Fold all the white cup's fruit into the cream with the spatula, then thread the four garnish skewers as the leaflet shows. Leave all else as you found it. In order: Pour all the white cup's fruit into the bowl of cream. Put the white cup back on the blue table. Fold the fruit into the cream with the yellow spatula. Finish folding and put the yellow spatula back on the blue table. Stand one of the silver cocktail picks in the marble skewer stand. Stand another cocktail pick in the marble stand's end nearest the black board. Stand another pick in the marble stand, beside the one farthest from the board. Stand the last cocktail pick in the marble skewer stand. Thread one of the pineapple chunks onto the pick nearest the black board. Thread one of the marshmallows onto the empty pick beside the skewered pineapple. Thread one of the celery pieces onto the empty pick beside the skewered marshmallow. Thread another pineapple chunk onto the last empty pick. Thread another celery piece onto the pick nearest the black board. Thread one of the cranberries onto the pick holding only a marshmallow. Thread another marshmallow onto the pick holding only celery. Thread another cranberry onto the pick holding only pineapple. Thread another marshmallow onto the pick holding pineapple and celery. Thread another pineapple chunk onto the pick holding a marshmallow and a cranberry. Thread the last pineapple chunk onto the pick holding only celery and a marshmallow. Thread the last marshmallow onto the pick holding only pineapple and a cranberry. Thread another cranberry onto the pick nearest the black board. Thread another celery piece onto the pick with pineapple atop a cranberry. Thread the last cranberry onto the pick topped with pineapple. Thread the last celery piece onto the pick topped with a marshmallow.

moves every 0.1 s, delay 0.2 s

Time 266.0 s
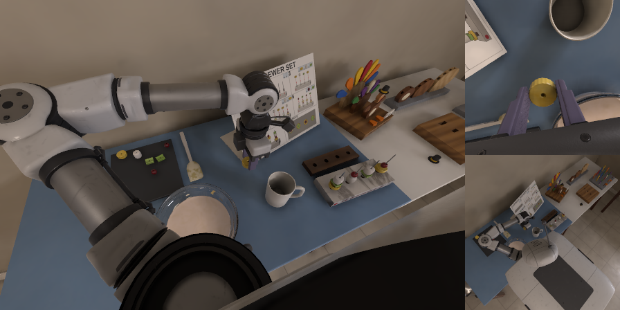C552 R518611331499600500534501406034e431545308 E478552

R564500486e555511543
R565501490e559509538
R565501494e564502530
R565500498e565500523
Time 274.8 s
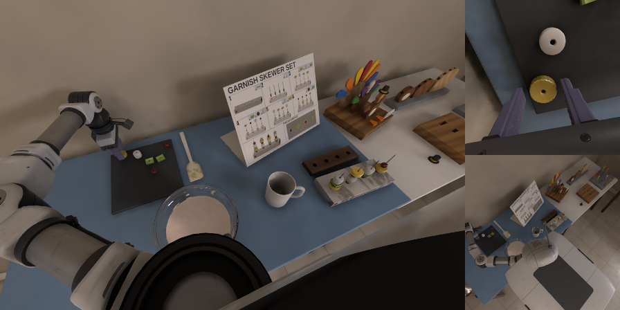C552 R392645366500600500534500406047e407576278 E478552

hold
R500500500500500500497
hold
hold
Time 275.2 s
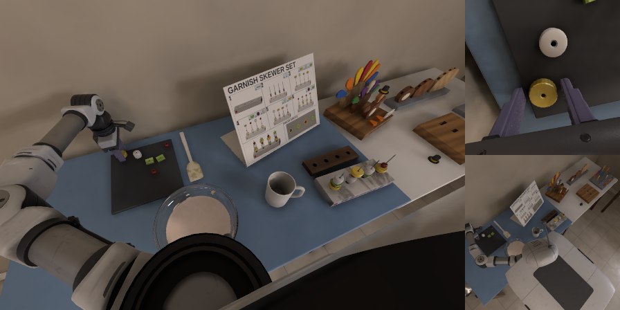C552 R392646366500600500534500406047e407576278 E478552

R500500500500500500497
hold
R500500500500500500497
hold
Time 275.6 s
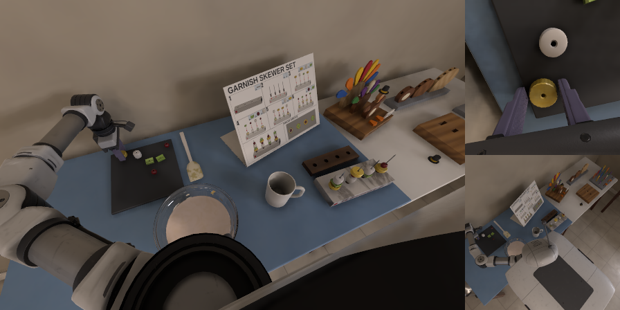C552 R392646366500600500534500406038e407576278 E478552

R500500500500500500497
hold
R500500500500500500497
hold
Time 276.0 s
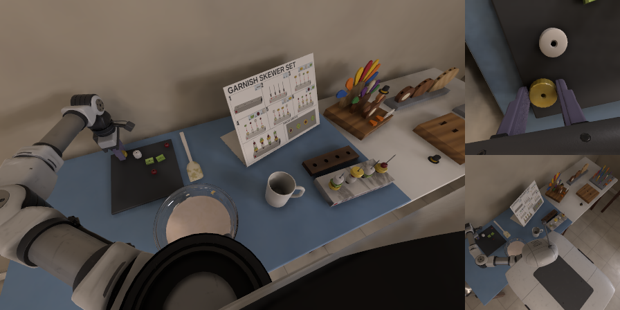C552 R392646366500600500534500406035e407576278 E478552

hold
hold
hold
R500493500
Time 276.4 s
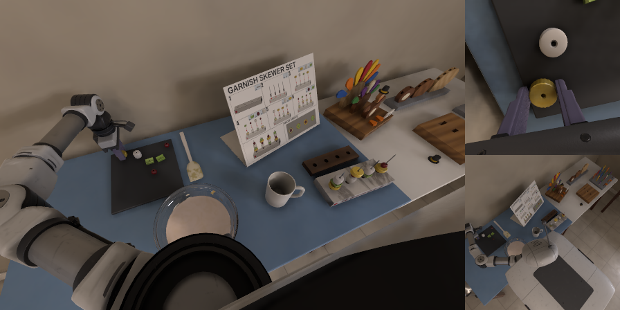C552 R392646366500600500534500406034e407576278 E478552

R500484500
R503473499
R509466497
R522470494
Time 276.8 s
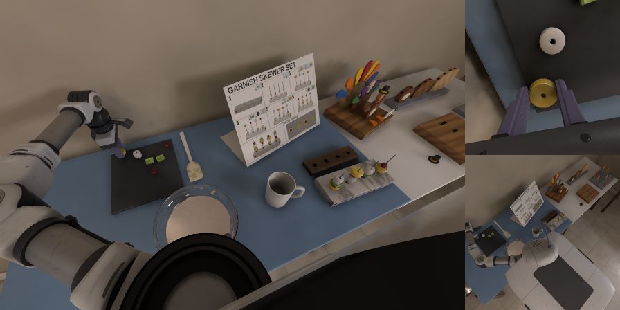C552 R393638366500600500534500406034e407573277 E478552

R536480490
R551488487
R560491484
R565493483
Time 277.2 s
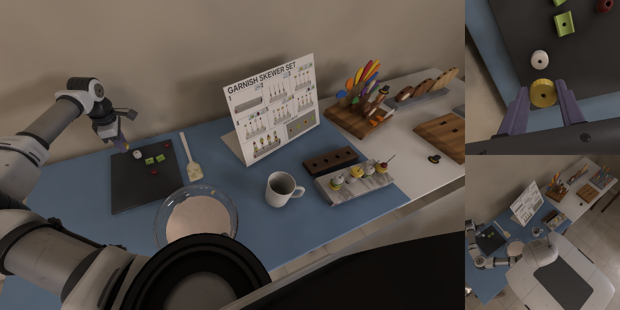C552 R407630362499600500534500406034e406567272 E478552

R566493483
R566493483e500496499
R566493483
R566493483500500499500
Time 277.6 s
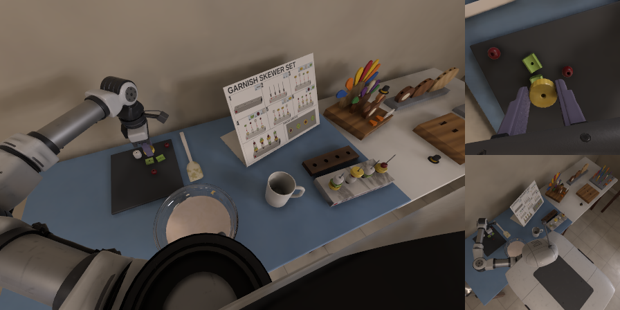C552 R434627355499600500534500406034e405563269 E478552

R566492483
R566492483
R566493483
R567493483
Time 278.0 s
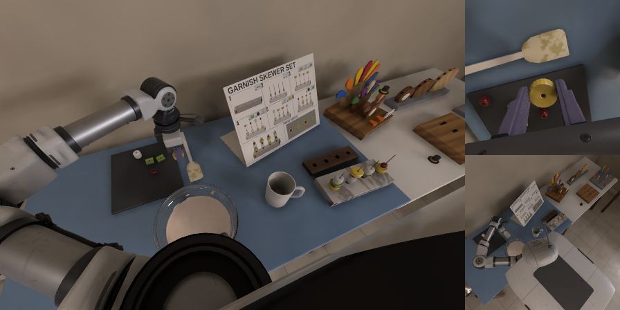C552 R462623348499600500534500406034e408560275 E478552

R567493483
R566492483
R566492483
R565492483
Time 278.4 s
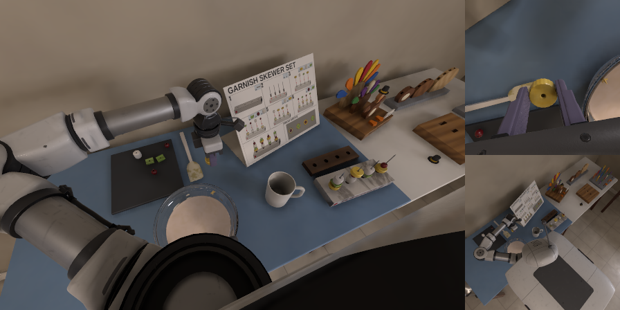C552 R490620340500600500534500406034e415556290 E478552

R566493483
R566493483501500499500
R566492483
R565492483
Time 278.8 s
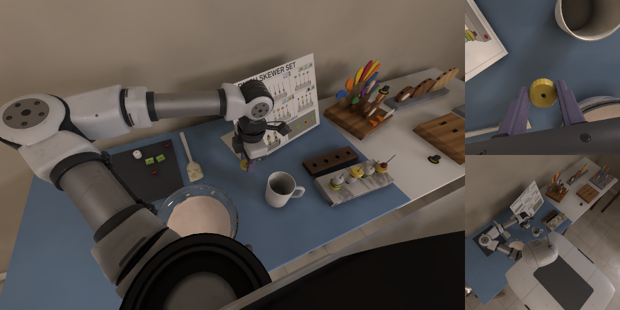C552 R518617333500600500534500406034e430551310 E478552

R565493484
R566494487
R567494491
R568495497e567500523
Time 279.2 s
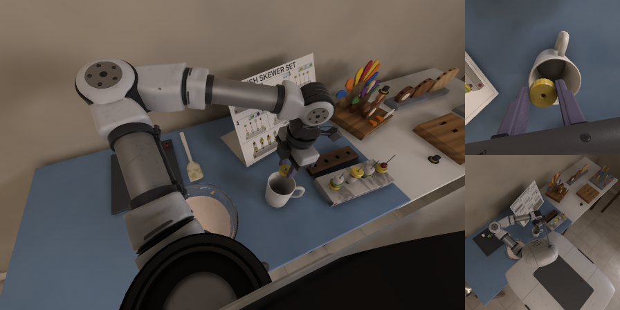C552 R546614326500600500534500406034e455546326 E478552

R567496502e566504518
R567497508
R566498513
R565500518
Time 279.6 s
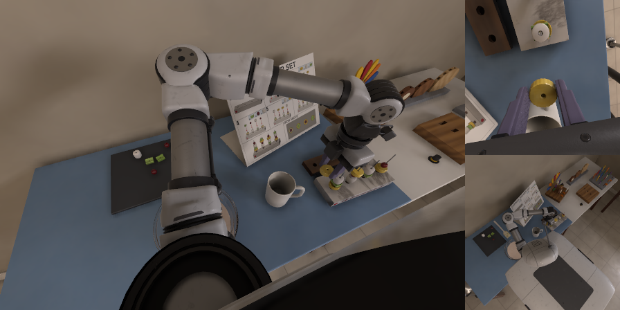C552 R578612327500600500534500406034e484546334 E478552

R563501522
R556501522
R546501519
R533501514
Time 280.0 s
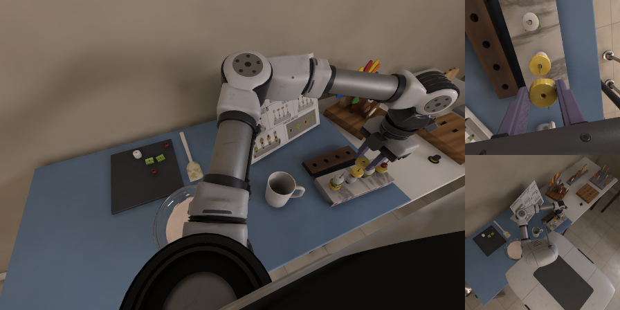C552 R601612334500600499534499406034e510550334 E478552

R520500510
R508500507
hold
hold
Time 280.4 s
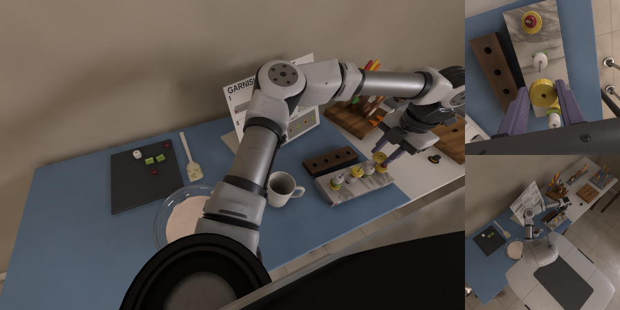C552 R611612338500600500534500406034e520552332 E478552

R500500500
R501500500
R505500501
R509501502501499500500
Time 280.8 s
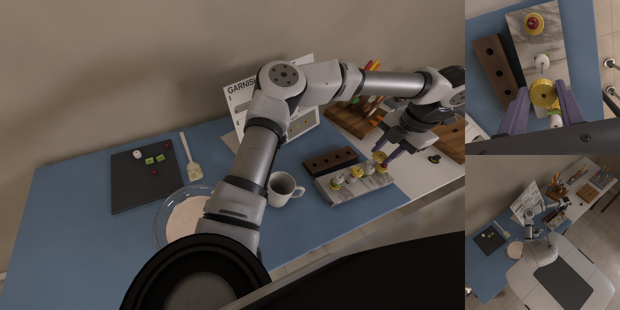C552 R611612338500600500534500406034e520552332 E478552

R510503502
R507505502
R504506502
R501506501
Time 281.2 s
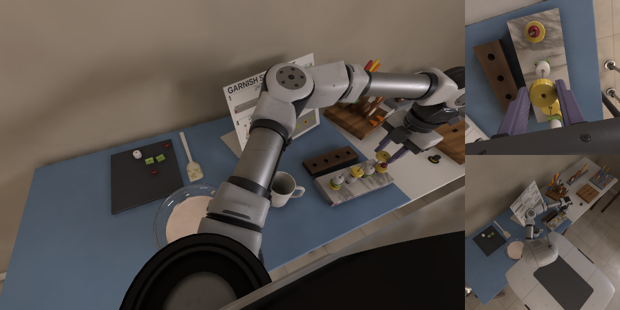C552 R615613339500600501535501406034e524553331 E478552

R500508500
R500510500
R500514500
R500518500
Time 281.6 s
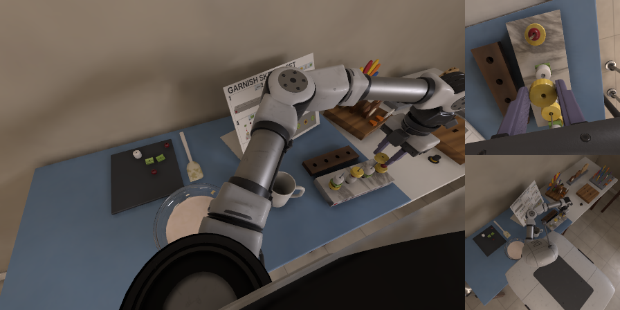C552 R615618339500600501535501406034e524555331 E478552

R499520500
R500520501
R500515501
R500510500
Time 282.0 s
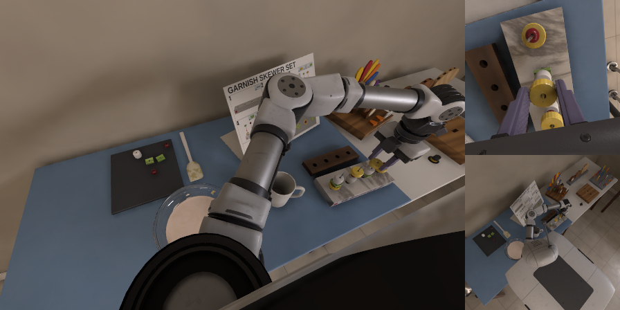C552 R615625340500600501535501406034e525559332 E478552

hold
R500501500
hold
hold
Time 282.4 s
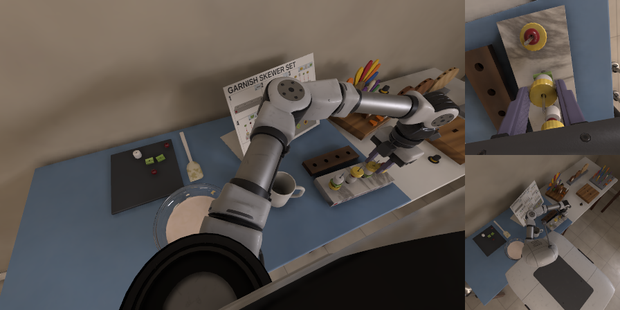C552 R615628339500600501535501406034e525560332 E478552

R500500500500500500513
hold
hold
hold
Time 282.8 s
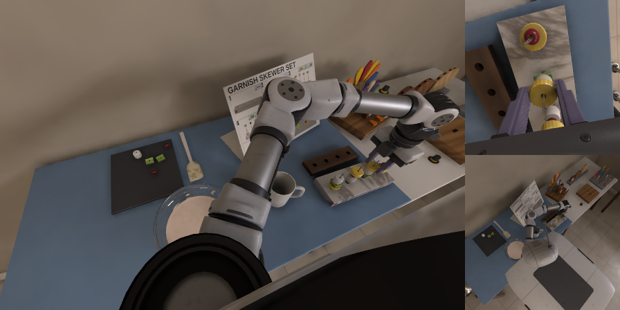C552 R615628339500600501535501406045e525560332 E478552

hold
hold
R500497500
R500491500
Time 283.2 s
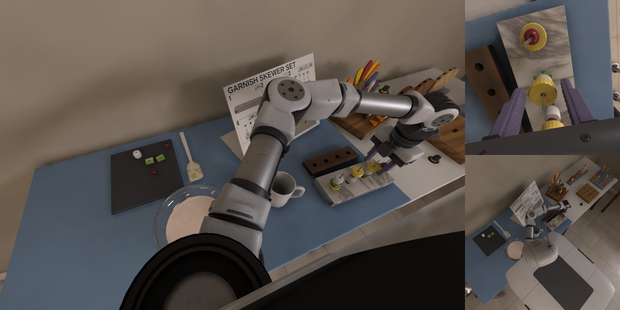C552 R615628339500600501535501406047e525560332 E478552

R500480500
R499470500
R492468499500500500491
R480476498
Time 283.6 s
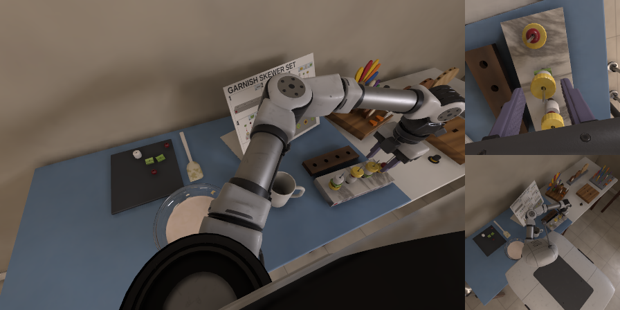C552 R615620339500600501535501406047e524556331 E478552

R466486496
R452494495
R442499494499501501500
R437500494
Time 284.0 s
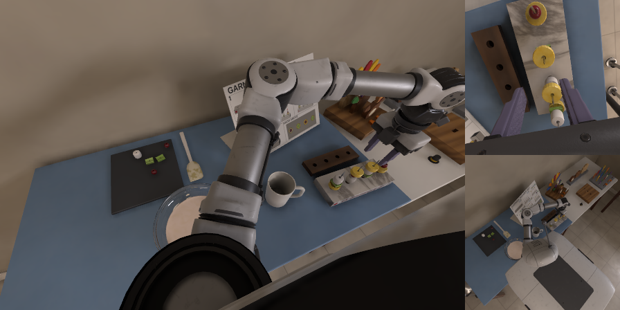C552 R598613338501600501534501406038e510550334 E478552

R436501494
R435501496
R434503499
R434504501
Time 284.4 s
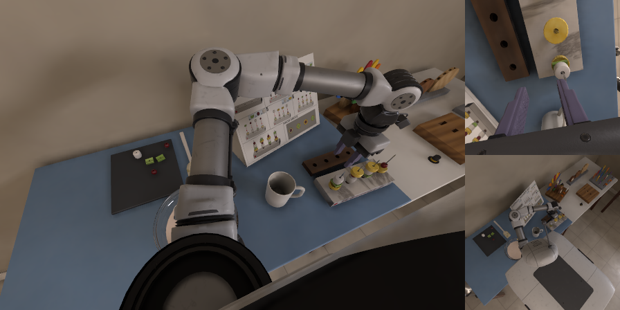C552 R571613336500600501534501406038e484547334 E478552

R435505504
R436506506
R436507509
R436508511
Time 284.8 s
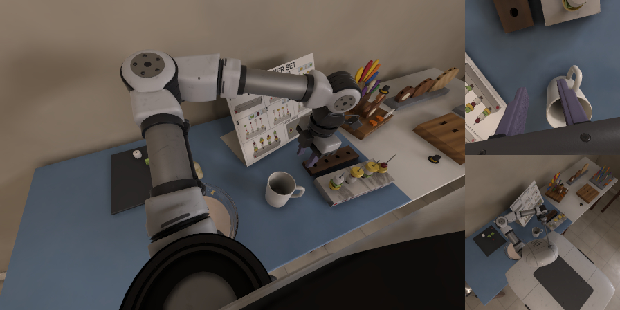C552 R547615337500600501534501406038e457547327 E478552

R436508512499500501500
R437509513e450512466
R437509513
R437508513
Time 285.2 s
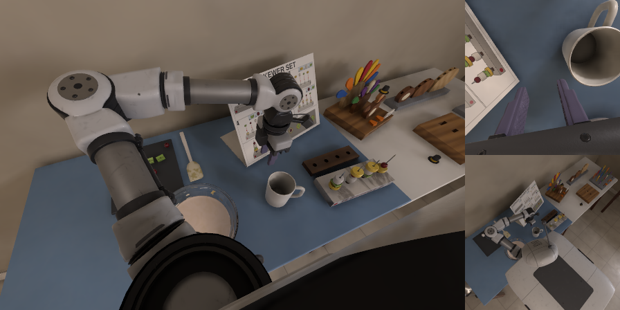C552 R520618342500600500534500406038e434551313 E478552

R437508513
R437508513
R437509513
R437509513499500500500
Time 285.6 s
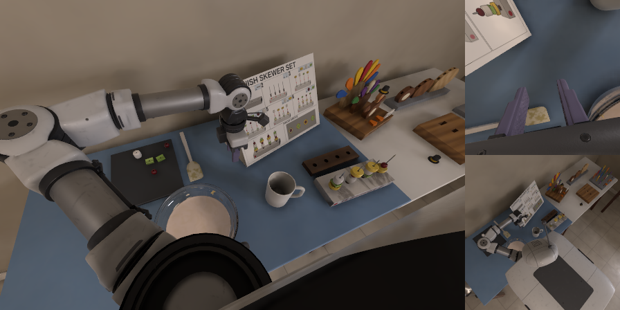C552 R493622348500600500534500406038e419555296 E478552

R437508512
R437508512
R437508513
R437508513
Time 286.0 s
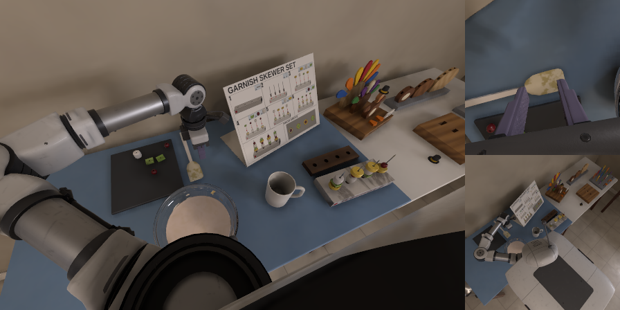C552 R466625353500600500534499406038e410559282 E478552

R438509513
R438509513
R438508513
R437508512
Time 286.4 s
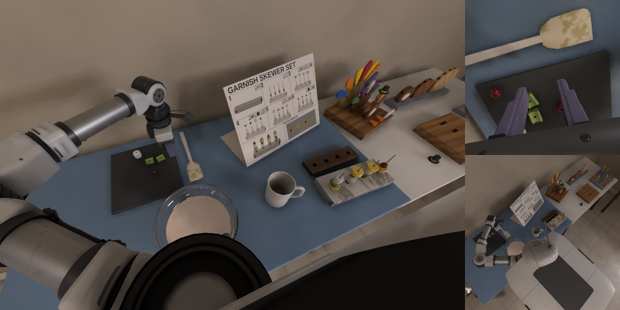C552 R436629359500600500534499406038e407562274 E478552

R442507512
R450506511
R462505508
R476503506
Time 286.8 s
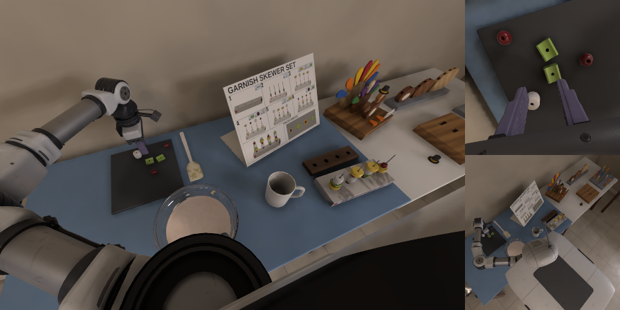C552 R415632364500600500534499406038e406565274 E478552

R488501504
R495501502
hold
hold
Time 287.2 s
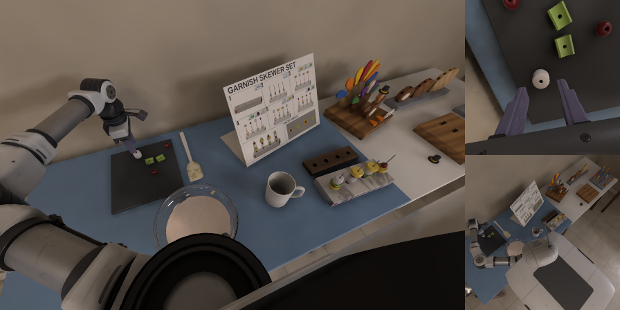C552 R407633365500600500534500406038e407566275 E478552

hold
R501505501
R501512501
R500520501
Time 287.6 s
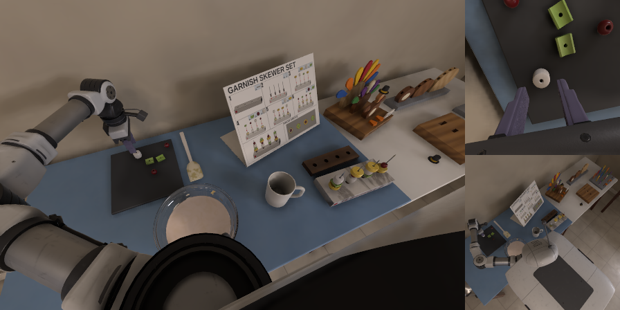C552 R408634365500600500534500406038e407567275 E478552

R499524501
R500522500
R500516500
R500508500
